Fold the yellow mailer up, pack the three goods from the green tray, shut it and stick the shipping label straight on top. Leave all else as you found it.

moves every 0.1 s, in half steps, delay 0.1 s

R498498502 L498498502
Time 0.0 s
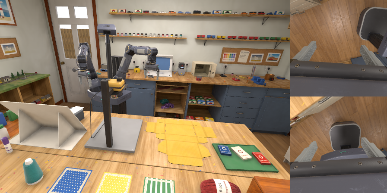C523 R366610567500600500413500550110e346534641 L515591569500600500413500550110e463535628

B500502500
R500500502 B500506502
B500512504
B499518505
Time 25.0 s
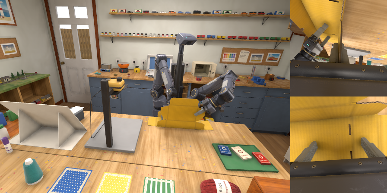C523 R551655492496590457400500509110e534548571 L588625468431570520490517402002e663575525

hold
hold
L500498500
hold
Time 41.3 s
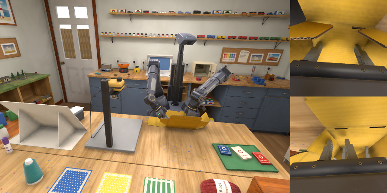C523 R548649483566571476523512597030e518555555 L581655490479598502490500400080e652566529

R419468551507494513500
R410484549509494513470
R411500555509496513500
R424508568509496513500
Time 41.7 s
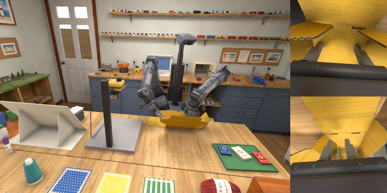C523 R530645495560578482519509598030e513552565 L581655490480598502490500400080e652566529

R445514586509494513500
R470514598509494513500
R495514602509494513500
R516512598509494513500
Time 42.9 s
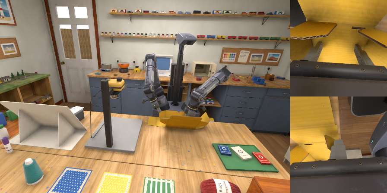C523 R537647509546588495511500599000e515549574 L581655490480598502490500400080e652566529

R555490470
R561500485
R562512507
R552518520
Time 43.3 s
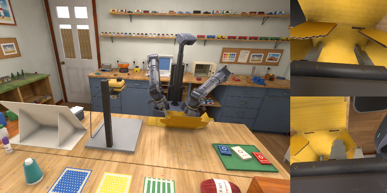C523 R549647505546588495511500599000e519549571 L581655490480598502490500400080e652566529

R533512519
hold
hold
R494500496500500502500
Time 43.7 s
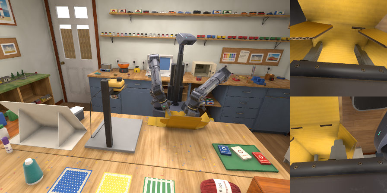C523 R553649508547588494511500599000e520549572 L581655490480598502490500400080e652566529

R470490471503498510500
R444482447504496520500
R424484445504496526500
R413490459504496526500
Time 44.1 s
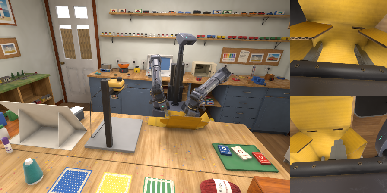C523 R543646499535594497509499600000e523550567 L581655490480598502490500400080e652566529

R404496478504496526500
R400504492506496527500
R402512502504496524500
R401518508504496526500
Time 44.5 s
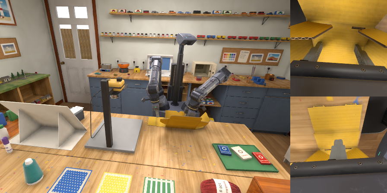C523 R523647496517598502506497600000e524551563 L581655490480598502490500400080e652566529

R403526510504496526500
R415532509504496524500
R449522506503498516500e512508481
R484508503
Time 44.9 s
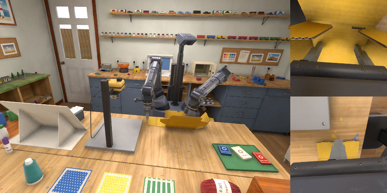C523 R505652498501600505504495600000e525553559 L581655490480598502490500400080e652566529

hold
hold
R500516498
R500532498
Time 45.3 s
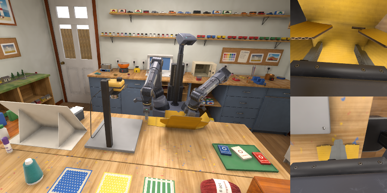C523 R505653498500600504504496600000e525553558 L581655490480598502490500400080e652567529

R504526498
R510508499500498500500
R514502499
R516502499498500500500
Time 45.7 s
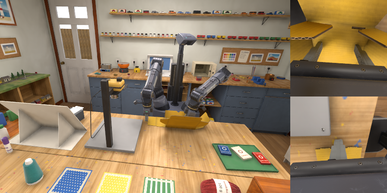C523 R506656498500600504504496600000e526554556 L581655490480598502490500400080e652567529

R510502499486500501500
R508500499472500502500
R508496499464498503500
R508496499464502501500
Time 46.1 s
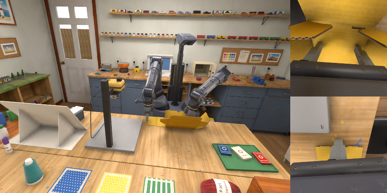C523 R507656498497599487504513599000e524551565 L581655490480598502490500400080e652567529

R508496501472514498500
R508492503483526493500
R510480501485520493500
R514464499480510496500
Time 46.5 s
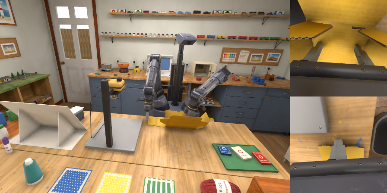C523 R507654498496596471517529594000e522548574 L581655490480598502490500400080e652567529

R524446498483506493500
R537434495487504485500
R551434494495500484500
R561442491499494484500
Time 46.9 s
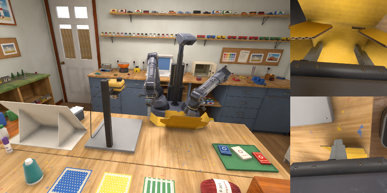C523 R513642497501593463522536591000e516548586 L581655490480598502490500400080e652567529

R569454490501492486500
R571464490501492488500
R579470491501488490500
R579476491499488490500
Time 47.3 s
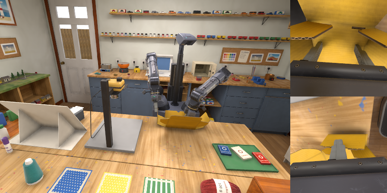C523 R528633495512593464519534592000e515547588 L581655490480598502490500400080e652567529

R579486493497494488500
R575494492497498486500
R549500496
R516502499500500496500
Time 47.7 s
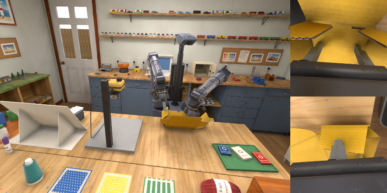C523 R542631494519591463519534592000e519547586 L581655490480598502490500400080e652567529

hold
hold
hold
R467502505
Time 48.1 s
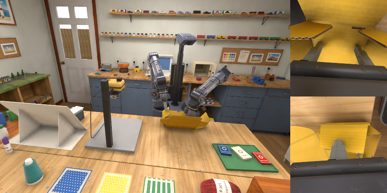C523 R542631494520591463519533592000e519547586 L581655490480598502490500400080e652567529

R433504508
R417508509500500502500
R421514507499500506500
R423522508501500510500
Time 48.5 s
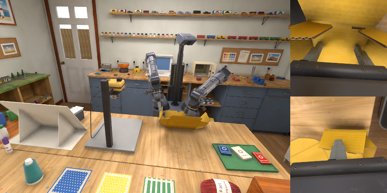C523 R527633495519591463519534592000e512548588 L581655490480598502490500400080e652567529

R429526508503500516510 L500516502502500502465
R451526510502500520500e514496495 L502480502507498511500
R469524511502500524500 L504440500514496519500
R483518515502500524500 L508406499516496523500
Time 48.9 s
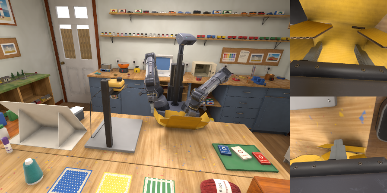C523 R516639497506593465514534593000e514548588 L581649489473596506492504400070e655566531

R485518517502500522540 L512400499516496523500e536496523
R490516519501500514540 L527406492516494523500e540500521
R498510522499500506540 L546416484518494524500
R502506524500500502540 L560428475518496524500
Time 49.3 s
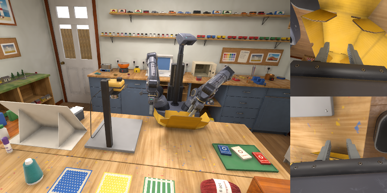C523 R514642501496594465510535593052e515547589 L587630487457589516494515401045e663566536

R502508526500500500540 L567440466516496523500
R502508524500500500540 L561464447516494523500
R502508524500500500529 L552482430516494523500
R502508524 L543498417516496523500
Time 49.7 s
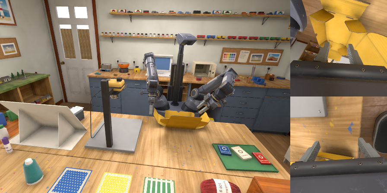C523 R514644506496594465510535593110e508549593 L600621476441577524494525403045e669572532

R502508524 L533510412516496523500e501582420
R502508524 L528514408516494523500e489592415
R502506522 L523516412516494521500
R503504516 L509516420514496519500
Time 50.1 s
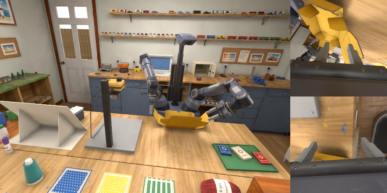C523 R515646510496594465510535593110e497553597 L607623456428562530492536407045e666590515

L492516433511496517500
L476516452509496515490
L457518486
L441516515
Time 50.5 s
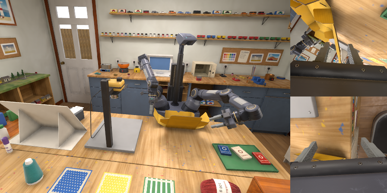C523 R515646510496594465510535593110e496554597 L602627446421553532490541409038e656603505

L438514527
L440516525
L438516525
L448512520
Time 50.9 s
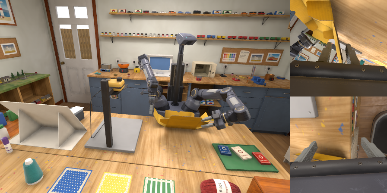C523 R515646511496594465510535593110e496554597 L589630451421553532490541409035e658598507

L473506512
hold
hold
L502500502500500500465
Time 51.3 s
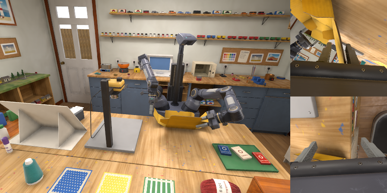C523 R515646511496594465510535593110e496554597 L585631452421553532490541409035e658598508

hold
hold
L500498502
hold
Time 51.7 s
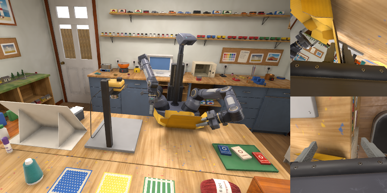C523 R515646511496594465510535593110e496554597 L586631453421553532490541409005e658598508

hold
R500500496502500500500 L500498498496500502500
R496498476 L499492490486500503500
R494494455498502500500 L498488482478500502500e504498502
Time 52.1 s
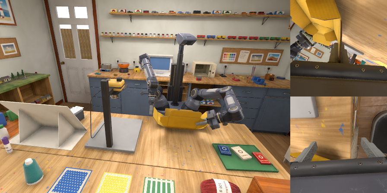C523 R515646508496594467510534594110e506550594 L585630452421554530490537408002e657597508

R492496447 L496486478474500504500
R490500447 L494484477472500504500
R493500445 L494484477472500504500
R494498447500500500500 L494484479474500504500
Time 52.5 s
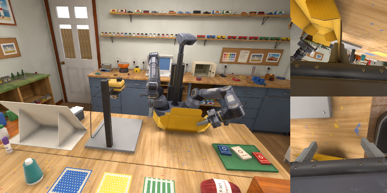C523 R513646496496594466511535593110e522547581 L584628446420557520489519402002e658596509

R494498449 L496484480474500504500
R494498457 L495486484478502502500
R496498478 L499490494488502501500
L498494500496500502500
